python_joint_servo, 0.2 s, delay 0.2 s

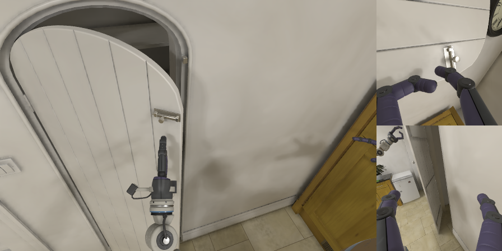R joints 12 58 20 109 -65 36 162, 395 -288 1370, 41 91 -10, 88 -42 -21, 126, tips 0 -74 146, 0 74 147. L joints 46 103 -50 94 37 15 -70, 453 558 1628, 84 -26 47, -45 15 88, 0, tips 0 0 147, 0 -11 108. Torso joints 732. Camera 39 647 2100, 67 -26 -70, -32 -95 4
right.servo_j([0.208, 1.014, 0.348, 1.898, -1.126, 0.633, 2.836])
right.gripper.move(0.126)
right.move_thumb(0.000, -0.074, 0.146)
right.move_index(0.000, 0.074, 0.147)
left.servo_j([0.796, 1.805, -0.880, 1.639, 0.654, 0.268, -1.217])
left.gripper.move(0.000)
left.move_thumb(0.000, 0.000, 0.147)
left.move_index(0.000, -0.011, 0.108)
torso.move(0.732)

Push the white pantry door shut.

right.servo_j([0.207, 1.014, 0.350, 1.899, -1.126, 0.633, 2.836])
left.servo_j([0.778, 1.705, -0.741, 1.666, 0.493, 0.202, -1.321])
